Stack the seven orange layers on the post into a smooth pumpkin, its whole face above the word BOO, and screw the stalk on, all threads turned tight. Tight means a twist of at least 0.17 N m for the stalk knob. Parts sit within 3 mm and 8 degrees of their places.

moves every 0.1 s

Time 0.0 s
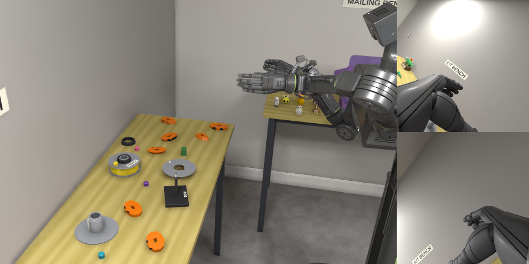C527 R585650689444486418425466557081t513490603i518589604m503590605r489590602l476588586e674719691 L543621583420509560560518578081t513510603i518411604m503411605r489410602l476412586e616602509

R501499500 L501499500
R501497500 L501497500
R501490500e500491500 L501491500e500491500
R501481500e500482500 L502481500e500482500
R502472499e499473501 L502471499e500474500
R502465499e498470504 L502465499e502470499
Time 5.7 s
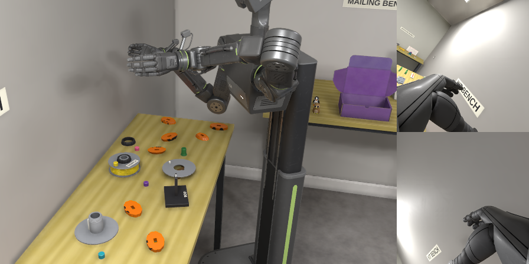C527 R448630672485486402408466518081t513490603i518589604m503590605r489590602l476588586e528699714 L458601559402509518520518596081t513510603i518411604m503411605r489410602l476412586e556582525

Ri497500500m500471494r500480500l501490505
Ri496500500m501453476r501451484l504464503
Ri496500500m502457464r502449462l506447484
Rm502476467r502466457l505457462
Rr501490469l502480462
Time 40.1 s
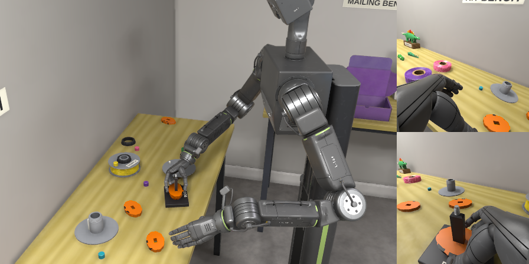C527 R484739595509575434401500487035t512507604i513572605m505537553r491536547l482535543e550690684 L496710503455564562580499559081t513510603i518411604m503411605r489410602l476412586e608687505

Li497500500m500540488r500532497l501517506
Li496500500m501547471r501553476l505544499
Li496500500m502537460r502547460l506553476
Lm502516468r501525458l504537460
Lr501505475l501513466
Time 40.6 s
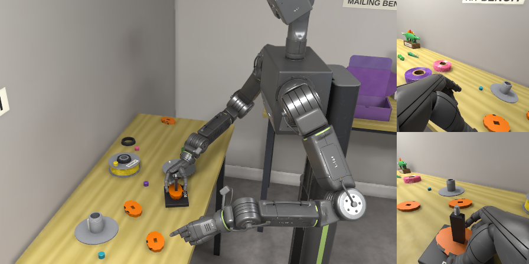C527 R484739595509575434401500487035t512507604i513572605m505537553r491536547l482535543e550690684 L496710503455564562580499559061t513510603i513412604m505463565r491467562l482469560e608687505

Lr500500492l500500485
Lr501500498l500499496
Rt500506500i501495500 L503500501500502500500t500495501i500505501r500500498l501500498
R501501501498500499500t500501500i500499500 L506502502500506500500
R501501501497500499500t500499500i500501500 L512505504500514500500t500495501i500505501
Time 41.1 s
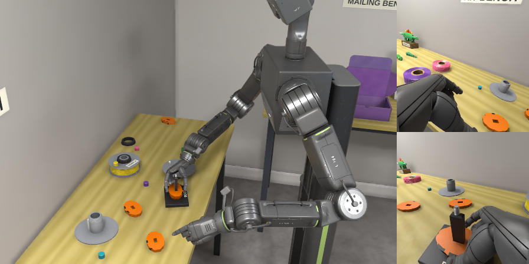C527 R484739595509574433401500487036t512506604i513573605m505537553r491536547l482535543e550690684 L497710503457564563582499557052t513506604i513419606m505463563r492466556l482468551e609686504

R501501501496500499500t500498500i500502500 L518508506499522500500t500494501i500501500l500500499
R500498505496500500500t500498500i500502500 L524511507499529500500t500479502i500515501m500500498r500500498l500500498
R500492512t500497500i500503500 L528512509499534500500t500498500i500497498m499500500r500499500l500500499
R499482526498501500500t500495500i500504500m500499503r500498502l500500501 L530512510500537500500t500486501i500508501m500500499r500500499
R498470542499502500500t500496500m500499506r500499503l501498503 L531512512500539500500t500509498i500485497m500500501r500500501l500500501
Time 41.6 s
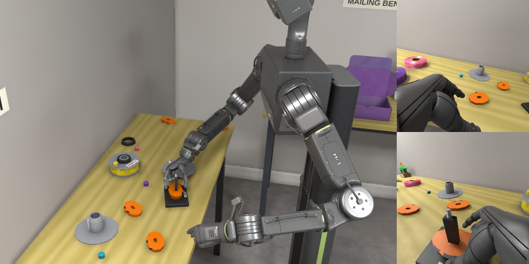C527 R484736599509571431401500487043t512502604i513577605m505537554r491535548l482535544e549688688 L507715507485565574598499520035t513494606i513429608m505463562r492466555l482467549e609679495

R500465558498506500500t500498500m500499506r500498505l501498504e512466548 L532512513500539500500t500499500i500494499
R503465571498512500500m500500505r500500504l500499502e526464550 L532512513499539501500t501486499i501510500m500500498r500500498l500499499
R507469579497517500500m500500504r500500502l500500501 L532512513499539501500t500506499i500495498m500500501r500499500l501500500e479488478
R510471582497520500500r500500502l500500501 L532512513499540501500t500496500i500501500m500500499r500500499l500500499e476480472
R512473583496522501500 L533513513499540500500t499514499i499485497m500500501r500500501l500500501e472474468
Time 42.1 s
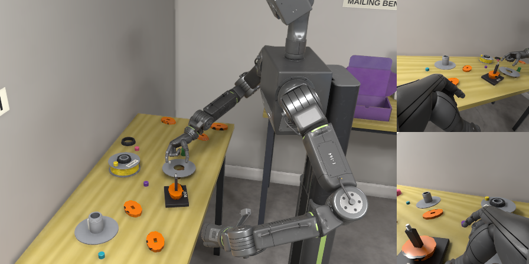C527 R484724627496569428400501506044t512500604i513578605m505536562r491534553l482533547e559676706 L521720512524566571595500468035t513494605i513429608m505463562r492466555l482467549e603676488

R512475583497522501500r500500502l500500501 L533514513499540500500e468472469
R512475584497523501500r500500502l500500501 L533514513499539500500e466473472
R511476584497523501500l500500501 L533514513499539500500i500494498e465477477
R511476582497523502500l501500501 L533514514499539500500i500496498e465481482
R511476580497522502500l501500501 L533514514499539500500e465487487
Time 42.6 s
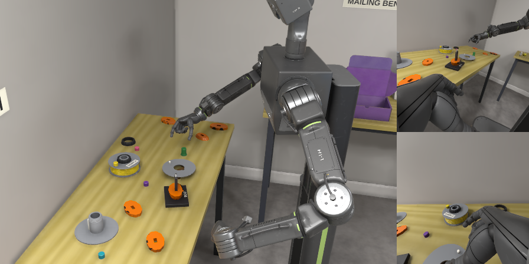C527 R486714659474566430406500535044t512500604i513578605m505536562r491534555l482533549e579661716 L534726517556567549566500425047t512503605i513423607m505463562r492466555l482467550e591666477

R510479571498520502500l501500501 L533514515500539500500i500496498e467491491
R509483558498516501500l500500501 L534514515500538500500i500496498e466491493
R506489540499511501500 L533513515500538501500i500496498e465490494
R504494524 L533513514499537501500e464490496
L529511512499533501500e468492498
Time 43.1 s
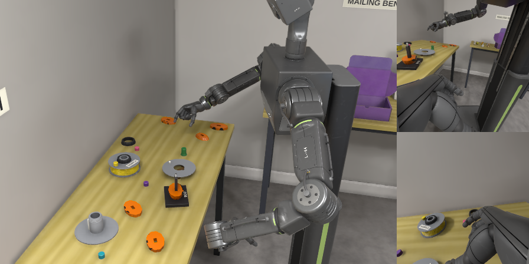C527 R488709678462564434414500550044t512500604i513578605m505536562r491534555l482533550e590654718 L547731522573567516521500402047t512503605i513422607m505463562r492466555l482467550e577663474

L524509509499526501500e475494499
L516506506500518500500e482497500
R501499500500501500500
hold
hold
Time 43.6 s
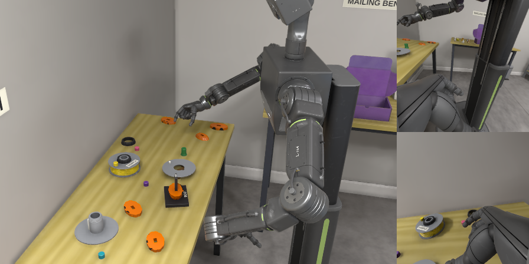C527 R488709678461564434414500551044t512500604i513578605m505536562r491534555l482533550e591654718 L552733524574567501501500400047t512503605i513422607m505463562r492466555l482467550e570661474

hold
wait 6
B500501499
B499504494
B498508487
R501499498 L502500499 B498512479
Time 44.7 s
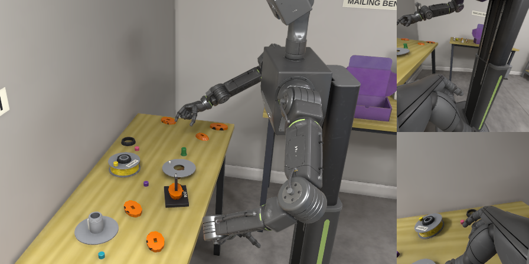C527 R489709679460564435415501553044t512500604i513578605m505536562r491534555l482533550e593654716 L551733523574567499500500400047t512503605i513422607m505463562r492466555l482467550e568661473

B497516472
B496520465
B495524458
B495528451
B495532445
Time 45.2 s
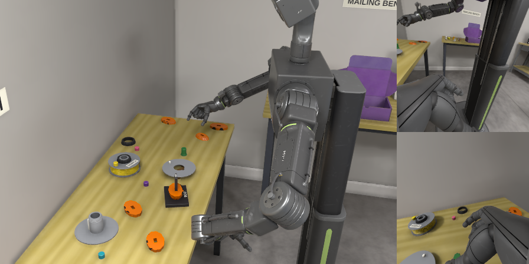C527 R504709681451564441423500564044t512500604i513578605m505536562r491534555l482533550e611654704 L544733519573567490486500401047t512503605i513422607m505463562r492466555l482467550e555661466

B495535440
B494538435
B493541430
B493544425
B493546421
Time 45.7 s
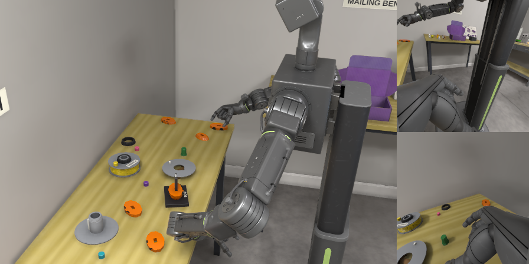C527 R529709680439564454440500580044t512500604i513578605m505536562r491534555l482533550e640654677 L530733512569567473463500407047t512503605i513422607m505463562r492466555l482467550e528661459

B493548418
B493549416
B494550414
B493551412
B493552411
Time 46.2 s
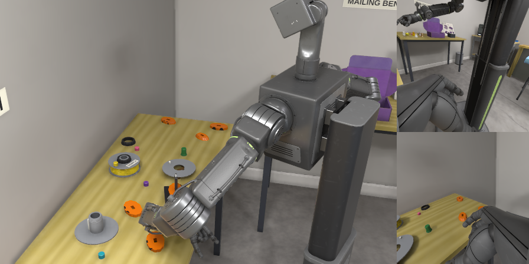C527 R560709669428564474467500594044t512500604i513578605m505536562r491534555l482533550e665654634 L511733509558567453437500422047t512503605i513422607m505463562r492466555l482467550e493661460

B493553410
B493552411
B493551412
B493550414
B493550415
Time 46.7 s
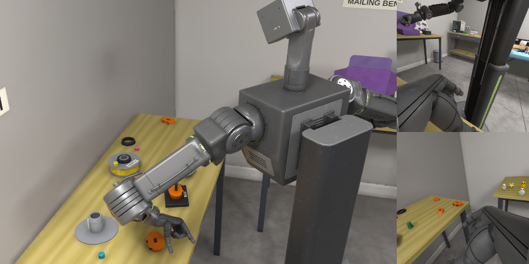C527 R588709649423564499498500600044t512500604i513578605m505536562r491534555l482533550e676654583 L491733513540567438416500446047t512503605i513422607m505463562r492466555l482467550e458661471

B493548418
B493546422
B494543426
B494541430
B494538435
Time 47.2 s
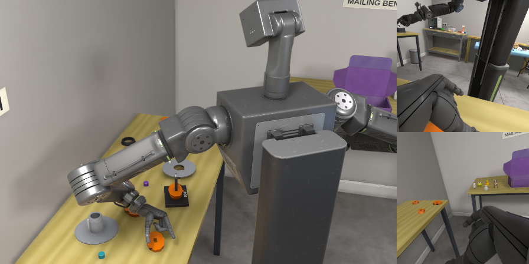C527 R605709625426564520526500597044t512500604i513578605m505536562r491534555l482533550e672654538 L475733521521567429404500471047t512503605i513422607m505463562r492466555l482467550e432661490

B494534440
B495531446
L501499500 B495528452
B496524459
B496520465
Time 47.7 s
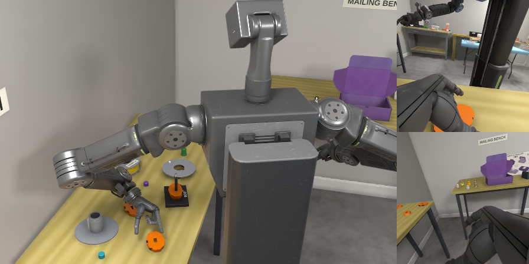C527 R613709607431564533543500590044t512500604i513578605m505536562r491534555l482533550e662654508 L465733529508567426401500490047t512503605i513422607m505463562r492466555l482467550e418661506

B497516472
B497512479
B499507487
hold
hold
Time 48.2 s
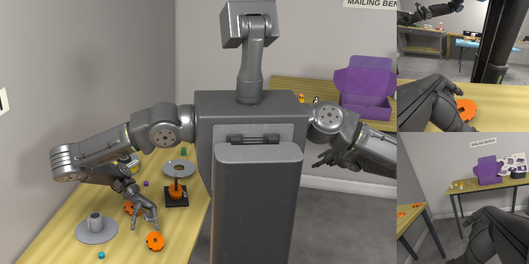C527 R615709600433564538549500587044t512500604i513578605m505536562r491534555l482533550e658654498 L463733532503567426400500496047t512503605i513422607m505463562r492466555l482467550e413661513

hold
hold
hold
hold
L506506498503501500500
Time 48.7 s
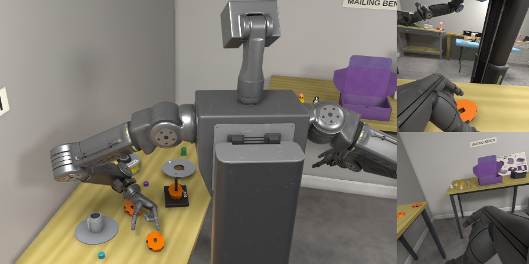C527 R615709601433564538549500587044t512500604i513578605m505536562r491534555l482533550e658654499 L463733532503567426400500496047t512503605i513422607m505463562r492466555l482467550e413661513

L513514497507501500500e502503504
L519523495510502500500e504507504
L521529495511502500500
L516528496509502499500
L509524497
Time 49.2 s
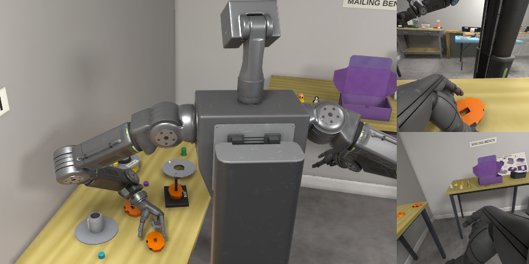C527 R615709601433564538549500587044t512500604i513578605m505536562r491534555l482533550e658654499 L469742531501574433400500498047t512503605i513422607m505463562r492466555l482467550e415665514

L504516498
L501509499501500500500
hold
hold
hold
Lt500498500i500495499
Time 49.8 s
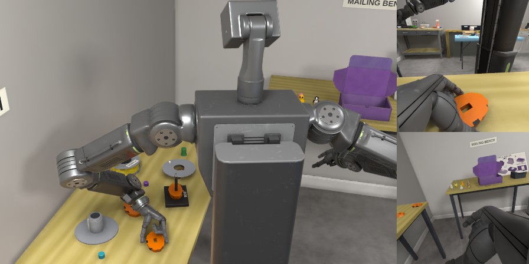C527 R615709601433564537549500587044t512500604i513578605m505536562r491534555l482533550e658654499 L470746531501576435400500499047t512503605i513422607m505463562r492466555l482467550e417667514

Lt500492500i500501499
Lt500489500i500505499
Lt500489500
Lt501497500i500507499
Lt501500500i500499500
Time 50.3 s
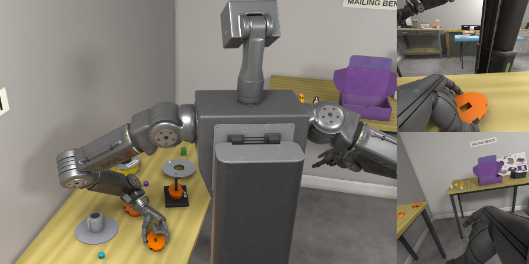C527 R615709601433564538549500587044t512500604i513578605m505536562r491534555l482533550e658654499 L470746531501576435400500499037t512494605i513425606m505463562r492466555l482467550e417667514

Lt500496500i500504501m500500499r500500499l501500499
Lt500490500i500507501m500500497r500500497l501500498
hold
Li501509500m500500497l501500498e501502496
Lm500500497r500500498l500500498e502505493
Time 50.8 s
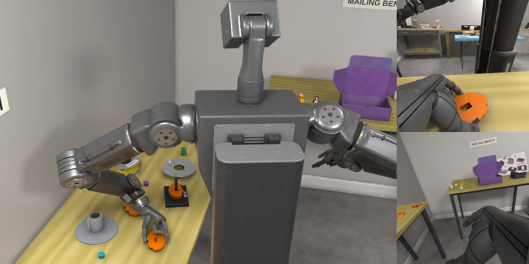C527 R615709601433564537549500587044t512500604i513578605m505536562r491534555l482533550e658654499 L470746531501576435400500499036t512493605i513425606m505463559r492466553l483467548e417667514

L500498499r500500498e503506490
L500490499t500491500m500500497r500500498l500500498e499500491
L500479500500499500500
L501464504500495500500m500500498r500500498l500499498
L503453510500489500500t501491499i500508500m500500498r500500498
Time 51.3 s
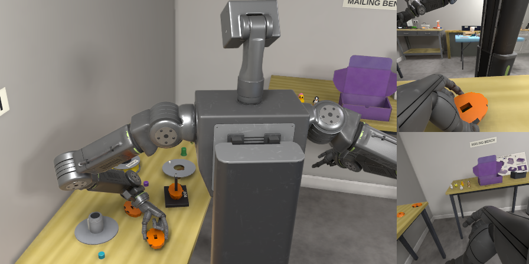C527 R615709601433564538549500587044t512500604i513578605m505536562r491534555l482533550e658654499 L470741532502576435400500498036t512493605i513426606m505463555r492466550l482467545e416666511

L506455520500479500500
L508465528500470500500m500499498r500499498l500499498
L510476533500464499500
L510483535499462499500
L510486536500461499500
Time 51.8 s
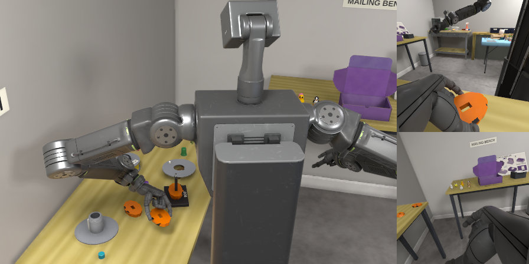C527 R615709601433564538549500587044t512500604i513578605m505536562r491534555l482533550e658654499 L474728542524576440407500462036t512493604i513425606m505462553r492466547l482465543e410655508

L511487537500460499500r500499500
L511488537500460500500
L512488536500460500500
L512488536500460500500
L512488534500461499500
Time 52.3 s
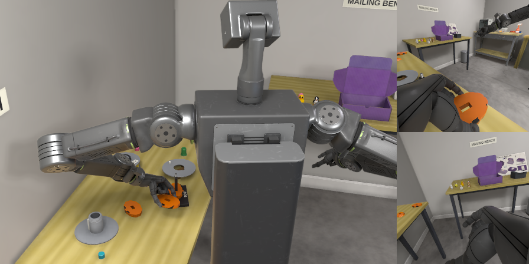C527 R615709601433564538549500587044t512500604i513578605m505536562r491534555l482533550e658654499 L479723557551576460438500421036t512493604i513425606m505462553r492465547l482465543e408649506

L510490530500466499500
L509492524501472499500
L507494519501477500500
L507494517501480500500
L507493515500482499500
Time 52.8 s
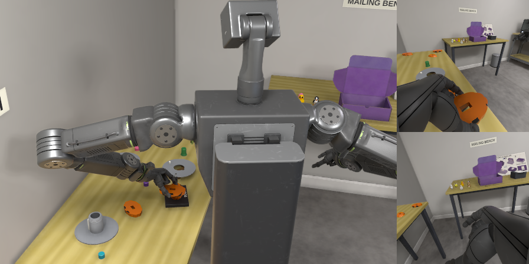C527 R615709601433564538549500587044t512500604i513578605m505536562r491534555l482533550e658654499 L482720568562576482472500404036t512493604i513425606m505462553r492465547l482465543e408646507

L508493514500484499500
L507493513501485499500e504515489
L506494512501485499500
L504494513501485500500
L505494516500482500500
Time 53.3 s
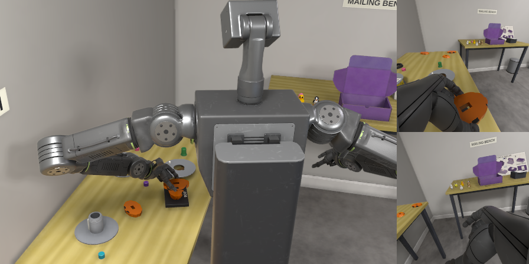C527 R615709601433564537549500587044t512500604i513578605m505536562r491534555l482533550e658654499 L485718573565575495492500400036t512493604i513425606m505462553r492465547l482465543e409652503

L508493522500475500500
L510491528501468500500
L511489532501462500500
L511488534500460501500
L513488535500459500500e586580489
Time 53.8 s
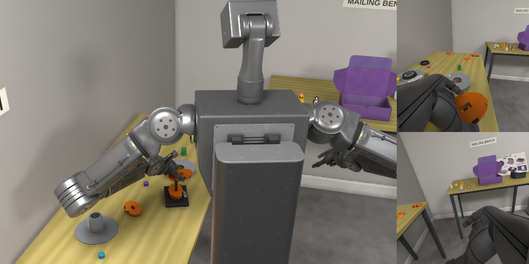C527 R615709601433564538549500587044t512500604i513578605m505536562r491534555l482533550e658654499 L489715585562576520530500405036t512493604i513425606m505462553r492465547l482465543e426678491

L515487535500459500500e592571504
L517488536500460500500
L519490540500462500500
L522497548500468500500e585536544
L524503551500475500500e567522551
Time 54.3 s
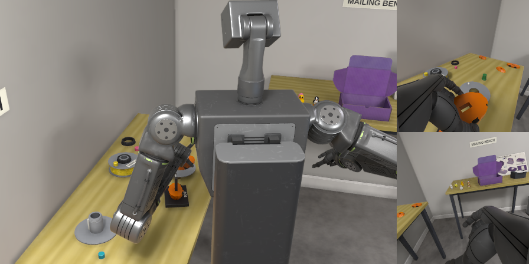C527 R616709601433564538549500587044t512500604i513578605m505536562r491534555l482533550e658654499 L493711601544576548574500433036t512493604i513425606m505462553r492465547l482465543e461701498

L522508547
L517508536
L510505521
L505502510
hold
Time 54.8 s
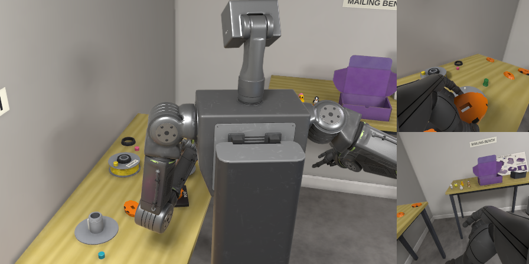C527 R616709601433564537549500587044t512500604i513578605m505536562r491534555l482533550e658654499 L499714615537576554582500443036t512493604i513425606m505462553r492465547l482465543e472704511

L501500500
hold
hold
B500499502
B500494511
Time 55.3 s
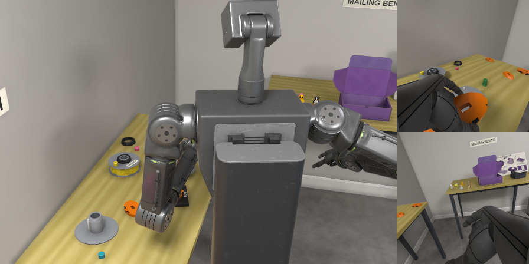C527 R616709601433564537549500587044t512500604i513578605m505536562r491534555l482533550e658654499 L499714615537576554582500443036t512493604i513425606m505462553r492465547l482465543e472704511

B500486526
B500477542
B500469554
B501464564
B502460572
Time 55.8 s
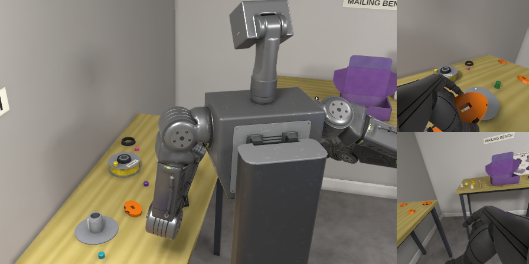C527 R610709613428564527535500594044t512500604i513578605m505536562r491534555l482533550e668654519 L493714609529576559590500456036t512493604i513425606m505462553r492465547l482465543e482704502

B502458576
B502458576
B501461572
B501464565
B501470555
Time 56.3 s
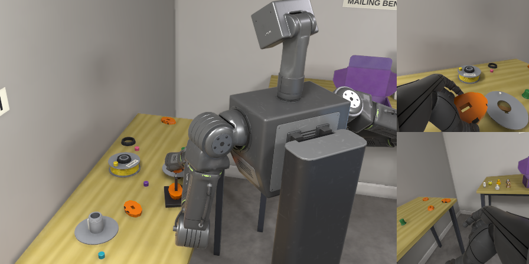C527 R597709632424564507510501600044t512500604i513578605m505536562r491534555l482533550e677654555 L485714598513576564598500480036t512493604i513425606m505462553r492465547l482465543e502704492

B501477542
B500485527
B500493512
hold
hold
